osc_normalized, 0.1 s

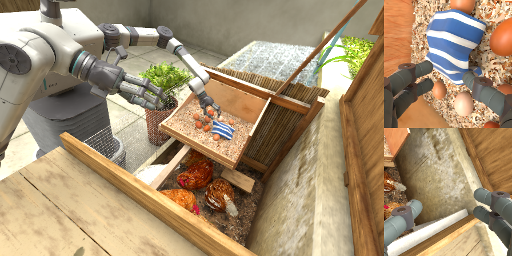R 745 -105 532, 74 48 -47, 64 -30 71, 59, tips 0 -39 145, 12 37 147, -12 38 146. L 724 522 99, 68 12 -72, -71 -12 -69, 33, tips 0 26 146, 12 -25 147, -12 -25 147. Camera 990 -399 799, -30 69 -66, 85 51 14

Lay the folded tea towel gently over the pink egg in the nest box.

[0.000, 0.000, 0.000, 0.000, 0.000, 0.000, 0.05, 0.000, 0.000, 0.000, 0.000, 0.000, 0.000, 0.000, 0.000, 0.000, -0.031, -0.006, 0.099, 0.000, 0.000, 0.000, 0.39, 0.000, 0.025, 0.000, 0.000, -0.028, -0.001, 0.000, -0.024, 0.000]
